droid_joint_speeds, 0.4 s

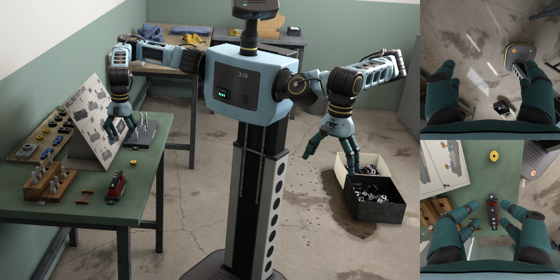R joints 109 75 -112 123 -88 84 107, 394 -293 172, 1 1 -100, -50 87 1, 34, tips 19 -25 131, 19 25 131, -19 26 131, -19 -26 131. L joints 33 120 -25 111 -62 91 -84, 327 470 320, 0 0 -100, 0 -100 0, 112, tips 19 66 131, 19 -66 131, -19 -66 131, -19 66 131. Torso joints 761. Base. Camera 1417 878 867, -73 -55 -41, -62 78 5

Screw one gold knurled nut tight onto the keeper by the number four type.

[0.00, -0.03, 0.00, -0.02, 0.01, 0.00, 0.01, 0.70, 0.000, 0.000, 0.000, 0.000, 0.000, 0.000, 0.000, 0.000, 0.000, 0.000, 0.000, 0.000, -0.02, -0.02, 0.01, -0.03, -0.01, 0.00, -0.01, 0.00, 0.000, 0.000, 0.000, 0.000, 0.000, 0.000, 0.000, 0.000, 0.000, 0.000, 0.000, 0.000, 0.000, -0.104, -0.065, -0.081]
